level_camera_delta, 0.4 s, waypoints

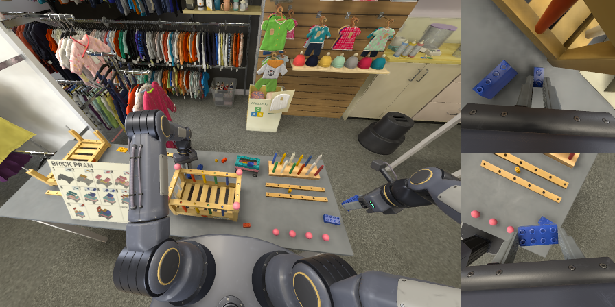R 432 533 213, -9 97 24, 92 -1 40, 63. L -232 732 459, -2 93 -37, -83 -23 -52, 15. Base. Camera 769, 0 78 63, 100 0 0

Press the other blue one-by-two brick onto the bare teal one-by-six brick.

R500500500500500500488 L494473508500500500492 B500500500
